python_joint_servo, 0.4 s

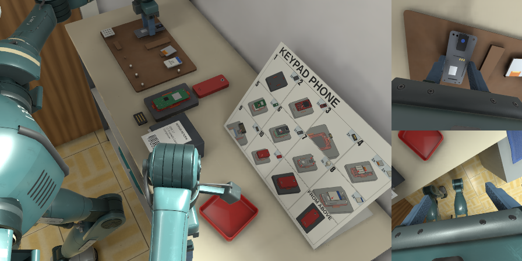R joints 94 45 -63 114 -74 115 -106, 374 -182 220, 0 0 -100, 0 -100 0, 110. L joints 74 76 -73 55 86 -89 -5, 412 654 35, 0 0 -100, 29 -96 0, 45. Torso joints 254. Base. Camera 348 -430 841, 13 58 -80, 98 -21 0
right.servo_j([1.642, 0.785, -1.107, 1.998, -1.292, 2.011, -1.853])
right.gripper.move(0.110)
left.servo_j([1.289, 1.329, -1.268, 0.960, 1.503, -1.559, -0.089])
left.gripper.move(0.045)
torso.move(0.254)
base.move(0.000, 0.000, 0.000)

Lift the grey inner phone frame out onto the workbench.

right.servo_j([1.642, 0.784, -1.107, 1.997, -1.292, 2.011, -1.853])
left.servo_j([1.266, 1.326, -1.271, 0.957, 1.512, -1.534, -0.090])
left.gripper.move(0.031)
